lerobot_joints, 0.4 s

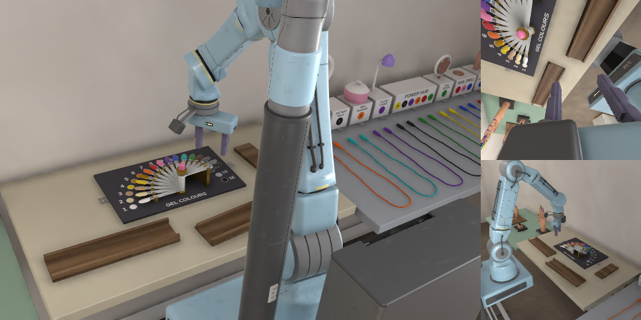R joints 7 13 7 122 -16 52 41, 445 -3 1027, 0 0 -100, -80 -60 0, 51. Torso joints 524. Base. Camera -444 513 1679, 68 -48 -56, -53 -84 8
{"j1.pos": 7.0, "j2.pos": 13.2, "j3.pos": 7.5, "j4.pos": 122.1, "j5.pos": -16.0, "j6.pos": 52.1, "j7.pos": 41.3, "grip.pos": 71, "t1.pos": 524.1, "forward.pos": 0.0, "left.pos": 0.0, "turn_left.pos": 0.0}

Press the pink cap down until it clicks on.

{"done": true}
